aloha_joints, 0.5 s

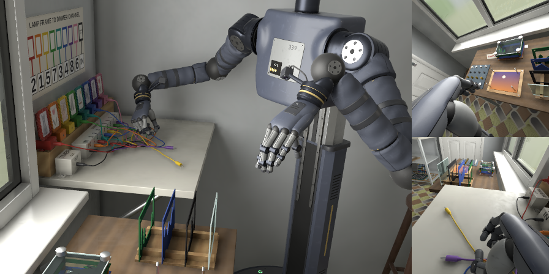R joints -34 51 31 88 105 -82 -51, 280 -465 57, -27 42 -87, 84 54 0, 8, tips 17 31 106, 18 63 108, 6 44 74, -10 40 66, -21 39 59. L joints 17 45 2 139 45 -107 33, 423 291 260, 0 0 -100, -100 0 0, 96, tips 15 12 123, 21 -106 124, 4 -106 125, -13 -107 122, -28 -104 102. Torso joints 754. Base. Camera 1150 934 646, -59 -74 -34, -79 61 5
[0.296, 0.780, 0.032, 2.429, 0.779, -1.870, 0.573, 1.00, 0.015, 0.012, 0.123, 0.021, -0.106, 0.124, 0.004, -0.106, 0.125, -0.013, -0.107, 0.122, -0.028, -0.104, 0.102, -0.586, 0.889, 0.543, 1.528, 1.836, -1.425, -0.892, 0.08, 0.017, 0.031, 0.106, 0.018, 0.063, 0.108, 0.006, 0.044, 0.074, -0.010, 0.040, 0.066, -0.021, 0.039, 0.059, 0.754, 0.000, 0.000, 0.000]

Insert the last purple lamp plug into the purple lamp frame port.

[0.296, 0.780, 0.031, 2.429, 0.779, -1.870, 0.573, 1.00, 0.015, 0.012, 0.123, 0.021, -0.106, 0.124, 0.004, -0.106, 0.125, -0.013, -0.107, 0.122, -0.028, -0.104, 0.102, -0.521, 0.911, 0.393, 1.480, 1.811, -1.518, -1.097, 0.07, 0.017, 0.032, 0.106, 0.018, 0.062, 0.108, 0.006, 0.044, 0.075, -0.010, 0.040, 0.065, -0.021, 0.039, 0.059, 0.754, 0.000, 0.000, 0.000]
